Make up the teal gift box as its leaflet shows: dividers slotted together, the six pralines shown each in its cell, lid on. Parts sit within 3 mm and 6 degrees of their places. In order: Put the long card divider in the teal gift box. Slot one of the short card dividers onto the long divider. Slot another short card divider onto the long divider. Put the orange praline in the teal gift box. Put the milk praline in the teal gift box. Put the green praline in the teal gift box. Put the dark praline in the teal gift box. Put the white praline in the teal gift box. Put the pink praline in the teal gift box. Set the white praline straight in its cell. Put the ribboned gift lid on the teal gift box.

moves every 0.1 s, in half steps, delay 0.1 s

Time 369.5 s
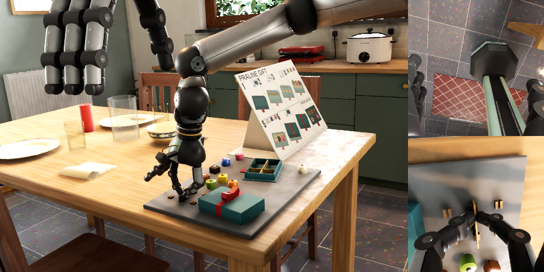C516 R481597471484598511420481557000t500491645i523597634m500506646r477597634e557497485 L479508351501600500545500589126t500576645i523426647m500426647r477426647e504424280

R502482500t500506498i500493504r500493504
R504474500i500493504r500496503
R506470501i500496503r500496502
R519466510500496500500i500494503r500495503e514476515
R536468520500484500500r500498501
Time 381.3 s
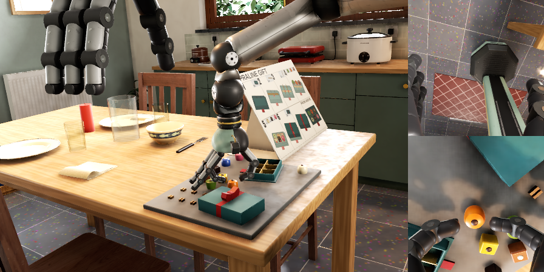C516 R512599484500600500401500483033t500472629i523600632m500522630r477599633e575491497 L479508352501600500545500589126t500576645i523426647m500426647r477426647e504425280

Rt500501500i500502498m500499500
Rt500502499i500498502m500497499r500499500
Rt500502500i500501499m500498500r500501499
Rt500505500m500496500
Rm500496500
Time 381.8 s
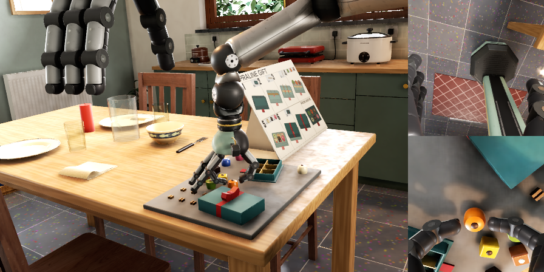C516 R512600484500600500401500483028t500474629i523601631m500520630r477602629e575491497 L479508352501600500545500589126t500576645i523426647m500426647r477426647e504425280

Rt500505500m500495500
Rt500504500m500495500
Rt500504500m500496501
Rt500499500m500499500
Rt500500498i500501499m500498498r500497503
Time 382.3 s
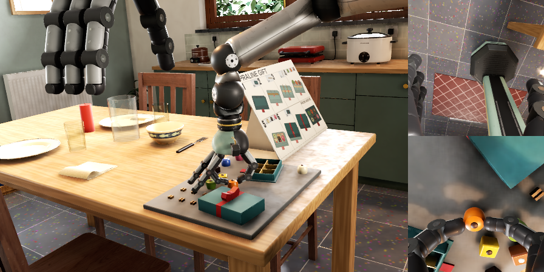C516 R512599484500600500401500483020t500478630i523600632m500516631r477603629e575491497 L479508351501600500545500589126t500576645i523426647m500426647r477426647e504425280

Ri500499500r500495504
Rt500503499i500499501m500496499r500495504
hold
Ri500501499r500495504
hold
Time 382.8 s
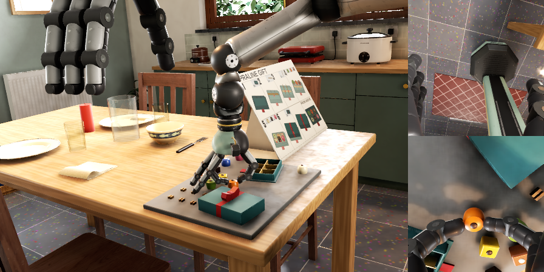C516 R512599484500600500401500483020t500478629i523597634m500516631r477597634e575491497 L479508352501600500545500589126t500576645i523426647m500426647r477426647e504425280

Rt500502499m500496498
R502492500i500498501
R502484498
R502474498i500496502
R506468501500498500500
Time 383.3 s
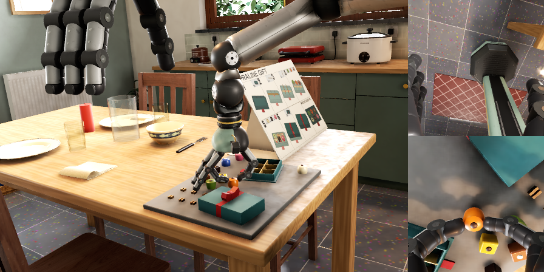C516 R512597484500600500401500483020t500478629i523595635m500516631r477594637e576490497 L479508352501600500545500589126t500576645i523426647m500426647r477426647e504425280

R522464514500490500500
R541462528500480500500
R572470551500464500500
R593480569500448500500e589474527
R598496571502442500500
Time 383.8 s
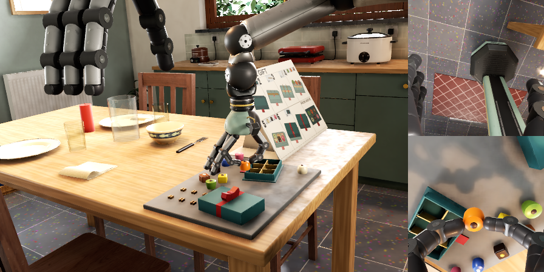C516 R526589494500600500409500458020t500478629i523593636m500516631r477594637e592484503 L479508352501600500545500589126t500576645i523426647m500426647r477426647e504425280

R587508564502446500500
R563518544500466498500
R535518525
R515510509502498500500
R504502500
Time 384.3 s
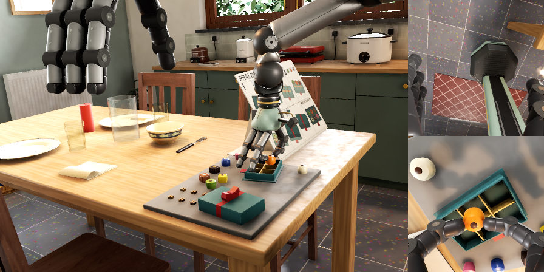C516 R540592505500600500423500436020t500478629i523593636m500516631r477594637e605484504 L479508352501600500545500589126t500576645i523426647m500426647r477426647e504424280

hold
R502498498500500500500
hold
hold
R498506498
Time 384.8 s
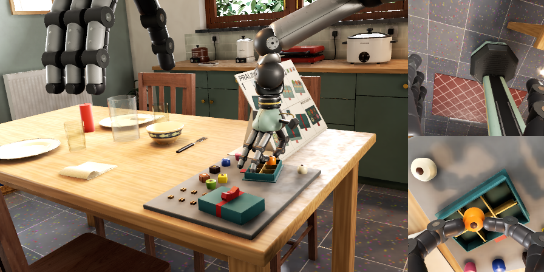C516 R540592505500600500423500436020t500478629i523593636m500516631r477594637e605484504 L479508352501600500545500589126t500576645i523426647m500426647r477426647e504424280

R498514496
R498516496
R500516498
R502514500
R502510498
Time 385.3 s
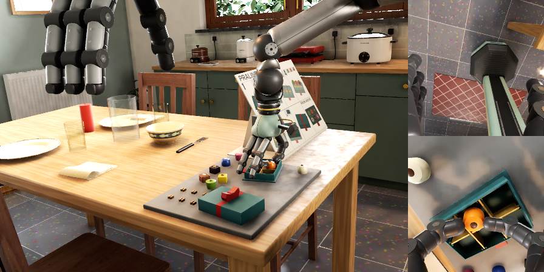C516 R540597505501600500423500436020t500478629i523593636m500516631r477594637e603486504 L479508352501600500545500589126t500576645i523426647m500426647r477426647e504424280

R500504498
Rm500497498
Rt500501500m500499500
R502498498t500499500m500501500
hold
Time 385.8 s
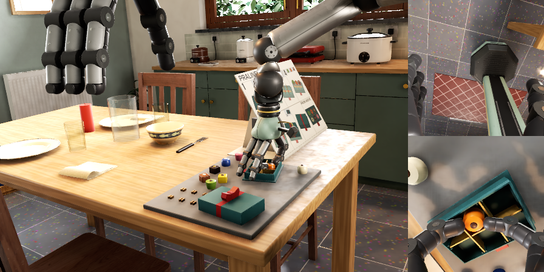C516 R539598505500600500423500436020t500478629i523593636m500516631r477594637e602486504 L479508352501600500545500589126t500576645i523426647m500426647r477426647e504424280

Rt500498500m500502500
Rt500498500i500504497m500505500r500504497
Rt500499500i500506496m500504500r500506495
Rt500501500i500508495r500507494
Ri500506496r500506495
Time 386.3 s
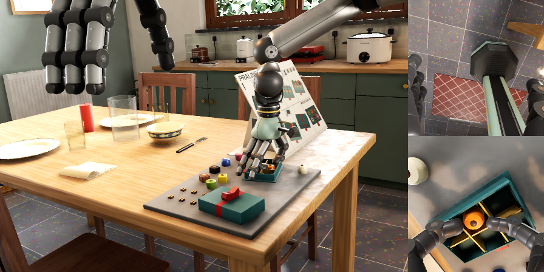C516 R540598505500600500423500436026t500476629i523599632m500520631r477598633e602487504 L479508352501600500545500589126t500576645i523426647m500426647r477426647e504424280

Ri500504497
hold
hold
R502492498
R502482498
R502474498
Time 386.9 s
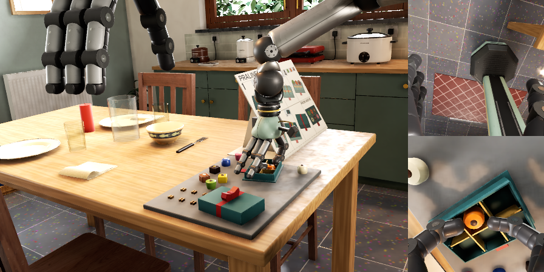C516 R540596505500600500423500436025t500477629i523602630m500521631r477602630e603486504 L479508352501600500545500589126t500576645i523426647m500426647r477426647e504424280

R496470498
R476468496498504500500
R449468491498508500500e451484493
R416474486500512500500
R392482483500516500500
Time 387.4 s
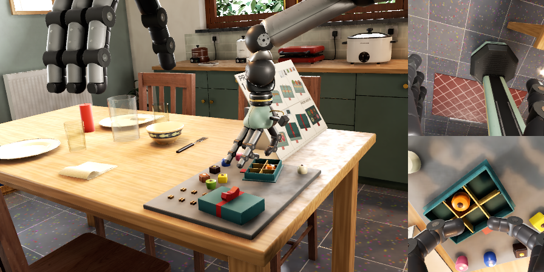C516 R529589504500600499420499440025t500477629i523602630m500521631r477602630e595483503 L479508352501600500545500589126t500576645i523426647m500426647r477426647e504424280

R379492480500520500500
R377500480500520500500
R392508483500518500500
R408512485500518502500
R439516490
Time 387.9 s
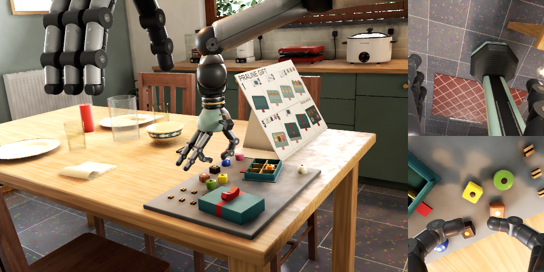C516 R499590499500600499410500456025t500478629i523602630m500521631r477602630e566487492 L479508352501600500545500589126t500576645i523426647m500426647r477426647e504424280

R465518493502504502500
R488512497
hold
hold
hold
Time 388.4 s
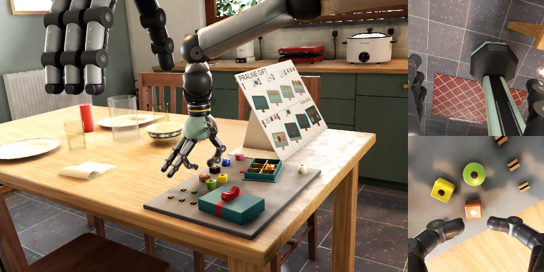C516 R494593499500600500410500457025t500478629i523602630m500521631r477602630e561489488 L479508351501600500545500589126t500576645i523426647m500426647r477426647e504424280

R504506500500498500500
R504516498500496500500
R504522498500496500500e489506491
R502518498e487506491
R502512498
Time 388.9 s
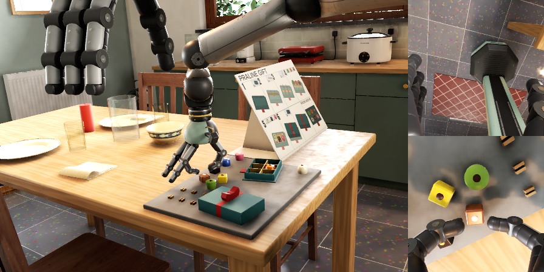C516 R494597499500600500411500455025t500478629i523602630m500521631r477602630e560490488 L479508352501600500545500589126t500576645i523426647m500426647r477426647e504424280

R504508500
R502502500502500500500
R502500500
hold
Rt500502500m500497500
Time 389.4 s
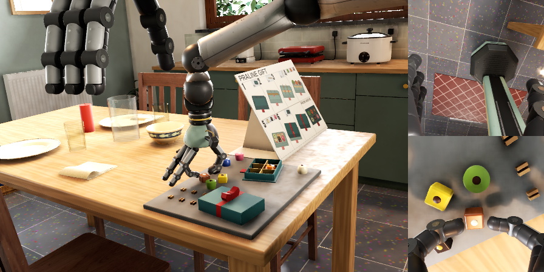C516 R494598498500600500411500455025t500478629i523602630m500521631r477602630e559491487 L479508351501600500545500589126t500576645i523426647m500426647r477426647e504424280

Rt500505500m500494500
hold
Rt500504500m500494500
Rt500501500m500497500
Rt500500499i500499500m500496498r500499501
Rt500500498i500498502r500497503
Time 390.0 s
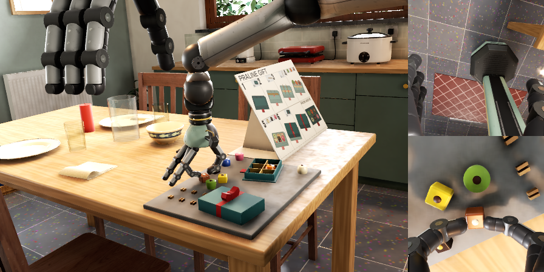C516 R494598499500600500411500455017t500481630i523602630m500516632r477602630e559491487 L479508351501600500545500589126t500576645i523426647m500426647r477426647e504424280

Rt500502498i500497502m500495497r500496503
Ri500498501m500496498
hold
Ri500496503r500495504
R502496500
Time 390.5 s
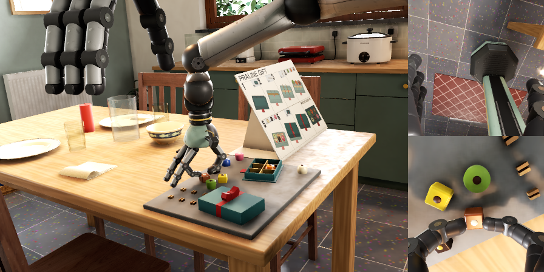C516 R494598499500600500411500455018t500480629i523597633m500515631r477598633e559491487 L479508351501600500545500589126t500576645i523426647m500426647r477426647e504424280

R502490500
R502482498
R502474498
R506470497
R522466498500506500500
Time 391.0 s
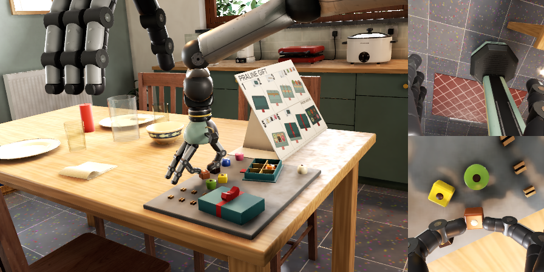C516 R494594499500600500411500455018t500480629i523594636m500515631r477593637e561489488 L479508352501600500545500589126t500576645i523426647m500426647r477426647e504424280

R544464498500518500500
R576470496498540500500
R604478495498560500500
R622488496498570500500e612496549
R622498494498570498500
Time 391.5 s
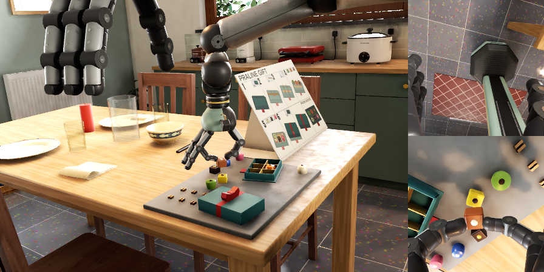C516 R512587498500600500401500488018t500480629i523594636m500515631r477593637e584486500 L479508352501600500545500589126t500576645i523426647m500426647r477426647e504424280

R606506493498564498500
R588512495500558498500
R556516496500534500500
R534518497
R516510496
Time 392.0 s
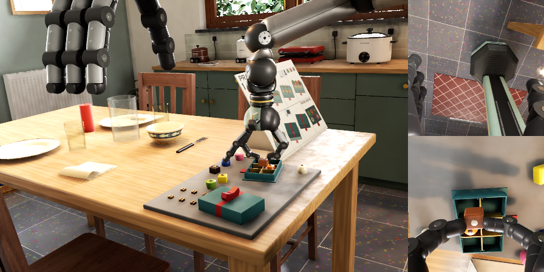C516 R535590497500600500406500534018t500480629i523594636m500515631r477593637e603488504 L479508352501600500545500589126t500576645i523426647m500426647r477426647e504424280

hold
hold
R500506498500500498500
R500516498
R500520496
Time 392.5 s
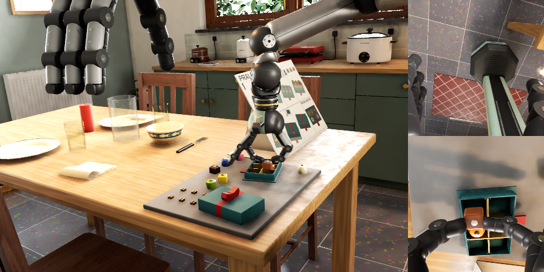C516 R536592497500600500406500534018t500480629i523594636m500515631r477593637e602489504 L479508352501600500545500589126t500576645i523426647m500426647r477426647e504424280

R500518498
R502514498
R502510498
R500506498
Rt500502499i500499501m500497499
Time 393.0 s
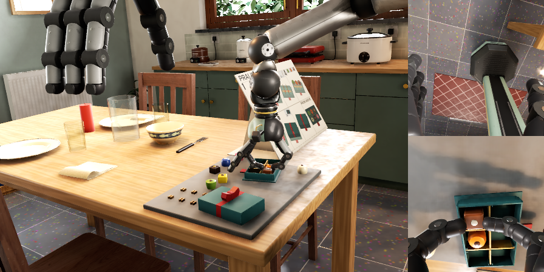C516 R536597496501600500406501534018t500480629i523594636m500515631r477593637e601491504 L479508352501600500545500589126t500576645i523426647m500426647r477426647e504424280

Rt500501500i500499500m500499500
Rt500499500i500500499m500501500
Ri500501500
Rt500498500m500502500
Rt500498500i500503498m500504500r500503498
